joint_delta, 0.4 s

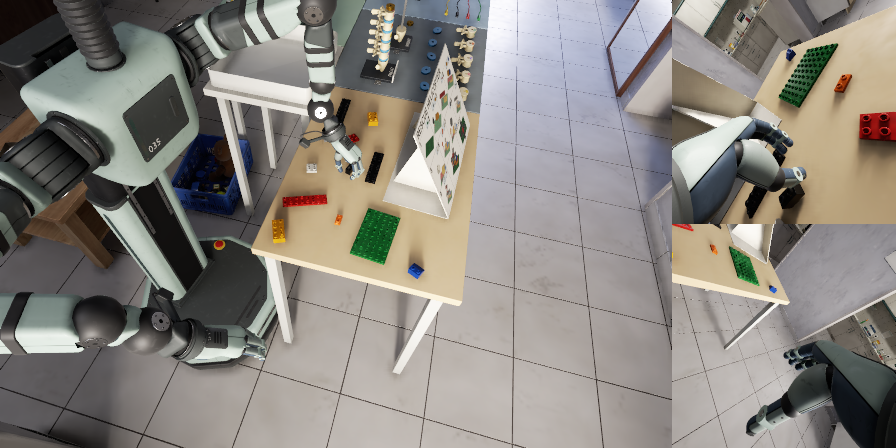R joints 129 75 42 119 40 1 -85, 453 -292 151, 0 0 -100, 82 57 0, 81, tips 13 -10 103, 18 89 104, 3 90 105, -11 90 102. L joints 120 16 -22 123 -35 34 -40, 429 302 49, 1 1 -100, -99 12 0, 29, tips 13 -18 105, 20 -60 105, 5 -60 105, -8 -34 55. Torso joints 742. Base. Camera 708 -436 908, -22 53 -82, 91 42 3

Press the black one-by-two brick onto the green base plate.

R500500500499500499499500 L504564439476446455436501t500500499i500500500m500500500r500500500 B500500500
